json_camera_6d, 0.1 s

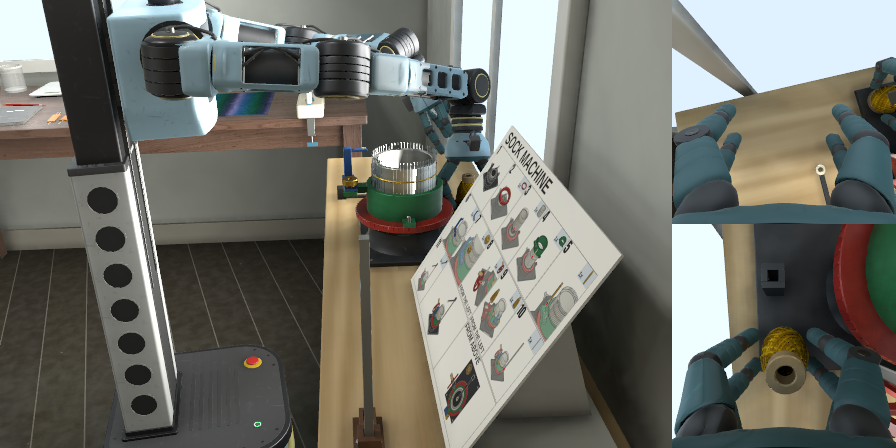R 255 -44 1294, 2 99 10, -100 2 1, 47, tips 19 -32 131, 19 32 131, -19 32 131, -19 -31 131. L 249 -192 1447, 54 81 23, -24 41 -88, 100, tips 19 58 131, 19 -58 131, -19 -58 131, -19 58 131. Base. Camera 1321, -4 -91 -42
{"right": {"position": [0.255, -0.044, 1.294], "rotation": [-0.010, 0.104, -0.995, -1.000, 0.017, 0.012], "gripper": 0.047, "thumb": [0.019, -0.032, 0.131], "index": [0.019, 0.032, 0.131], "middle": [-0.019, 0.032, 0.131], "ring": [-0.019, -0.031, 0.131]}, "left": {"position": [0.249, -0.192, 1.447], "rotation": [0.808, -0.417, -0.416, -0.239, 0.414, -0.879], "gripper": 0.100, "thumb": [0.019, 0.058, 0.131], "index": [0.019, -0.058, 0.131], "middle": [-0.019, -0.058, 0.131], "ring": [-0.019, 0.058, 0.131]}, "base": [0.000, 0.000, 0.000]}

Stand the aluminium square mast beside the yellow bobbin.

{"right": {"position": [0.255, -0.050, 1.292], "rotation": [-0.010, 0.104, -0.995, -1.000, 0.016, 0.012], "gripper": 0.047, "thumb": [0.019, -0.032, 0.131], "index": [0.019, 0.031, 0.131], "middle": [-0.019, 0.031, 0.131], "ring": [-0.019, -0.031, 0.131]}, "left": {"position": [0.254, -0.196, 1.444], "rotation": [0.812, -0.431, -0.394, -0.209, 0.415, -0.885], "gripper": 0.100, "thumb": [0.019, 0.058, 0.132], "index": [0.019, -0.058, 0.131], "middle": [-0.019, -0.058, 0.131], "ring": [-0.019, 0.058, 0.131]}, "base": [0.000, 0.000, 0.000]}
